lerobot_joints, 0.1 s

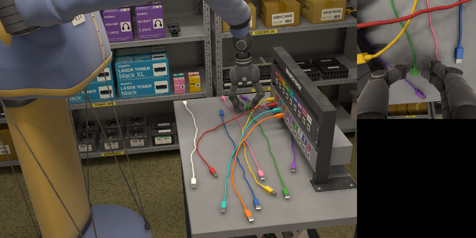R joints 103 3 -123 97 -55 5 -1, 717 137 24, 7 4 -100, -100 -6 -7, 22, tips 0 -23 177, 15 21 178, -15 22 178. Torso joints 778. Base. Camera 882 -1336 802, -25 83 -49, 96 25 -7
{"j1.pos": 102.8, "j2.pos": 3.2, "j3.pos": -122.8, "j4.pos": 97.2, "j5.pos": -55.0, "j6.pos": 4.6, "j7.pos": -0.7, "grip.pos": 15, "thumb_x.pos": 0.0, "thumb_y.pos": -23.5, "thumb_z.pos": 177.0, "index_x.pos": 15.2, "index_y.pos": 21.1, "index_z.pos": 178.4, "middle_x.pos": -15.2, "middle_y.pos": 21.6, "middle_z.pos": 177.6, "t1.pos": 777.8, "forward.pos": 0.0, "left.pos": 0.0, "turn_left.pos": 0.0}

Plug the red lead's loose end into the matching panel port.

{"j1.pos": 102.7, "j2.pos": 3.2, "j3.pos": -122.2, "j4.pos": 99.2, "j5.pos": -55.4, "j6.pos": 3.5, "j7.pos": 1.0, "grip.pos": 15, "thumb_x.pos": 0.0, "thumb_y.pos": -23.2, "thumb_z.pos": 176.9, "index_x.pos": 15.2, "index_y.pos": 22.6, "index_z.pos": 179.1, "middle_x.pos": -15.2, "middle_y.pos": 21.9, "middle_z.pos": 177.7, "t1.pos": 777.8, "forward.pos": 0.0, "left.pos": 0.0, "turn_left.pos": 0.0}
